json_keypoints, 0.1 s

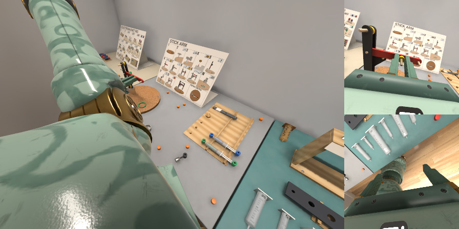R 346 -222 254, 0 0 -100, 0 -100 0, 110. L 198 654 162, 89 45 4, 45 -89 1, 15. Base. Head 66 46. Camera 161 74 457, 28 64 -72, 91 -41 0
{"right": {"points": [346.4, -222.4, 373.8, 345.9, -157.3, 253.8, 346.0, -287.3, 253.8]}, "left": {"points": [90.4, 600.1, 157.1, 205.5, 637.9, 162.1, 189.7, 669.6, 161.8]}, "base": [0.0, 0.0, 0.000], "head": [1.151, 0.800]}

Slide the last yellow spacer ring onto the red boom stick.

{"right": {"points": [346.8, -222.4, 373.6, 346.2, -157.4, 253.6, 346.3, -287.4, 253.6]}, "left": {"points": [90.3, 599.3, 157.5, 207.7, 632.6, 161.7, 187.4, 673.3, 161.5]}, "base": [-0.1, 0.2, 0.000]}
